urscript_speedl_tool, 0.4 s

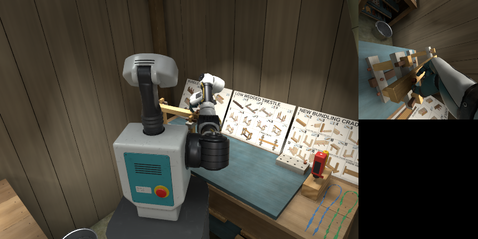R 57 681 1383, 1 90 43, -100 -1 4, 16, tips 15 25 125, 15 69 126, 7 43 74, -10 40 66, -22 39 59. Base. Camera 960, -3 47 88, 100 7 0

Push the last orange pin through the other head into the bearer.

speedl(in_tool([0.004, -0.084, -0.076, 0.12, 0.00, 0.26]), a=5)
rq_move(213)
set_thumb([0.000, 0.000, 0.000])
set_index([0.000, 0.000, 0.000])
set_middle([0.000, 0.000, 0.000])
set_ring([0.000, 0.000, 0.000])
set_little([0.000, 0.000, 0.000])
set_base([0.000, 0.000, 0.000])
